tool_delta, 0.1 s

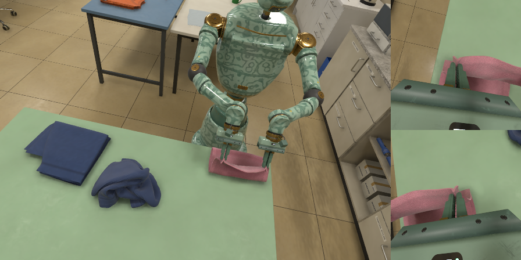R 248 846 622, -10 84 -53, -99 -2 16, 5. L 437 847 598, -7 85 -53, -99 2 16, 4. Base. Camera 1756, 10 74 67, 99 -14 0

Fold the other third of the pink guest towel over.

R508499505500500500502 L509500505500500500496 B491500500
